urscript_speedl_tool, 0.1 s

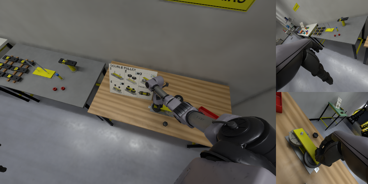R 173 907 335, 0 100 0, 14 0 -99, 30, tips 21 28 123, 23 73 125, 5 73 125, -12 43 56, -28 40 51. L -605 571 -39, 0 100 0, 69 0 -73, 96, tips 15 12 123, 26 -105 124, 5 -106 125, -16 -106 122, -40 -102 103. Base. Camera 1882, 0 90 44, 100 0 0

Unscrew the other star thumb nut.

speedl(in_tool([-0.004, 0.005, -0.002, 0.00, 0.06, -0.17]), a=5) # right
rq_move(215) # right
set_thumb([0.000, 0.000, 0.000]) # right
set_index([0.000, 0.000, 0.000]) # right
set_middle([0.000, 0.000, 0.000]) # right
set_ring([0.000, 0.000, 0.000]) # right
set_little([0.000, 0.000, 0.000]) # right
speedl(in_tool([0.000, 0.000, 0.000, 0.00, 0.00, 0.00]), a=5) # left
rq_move(0) # left
set_thumb([0.000, 0.000, 0.000]) # left
set_index([0.000, 0.000, 0.000]) # left
set_middle([0.000, 0.000, 0.000]) # left
set_ring([0.000, 0.000, 0.000]) # left
set_little([0.000, 0.000, 0.000]) # left
set_base([0.000, 0.000, 0.00])
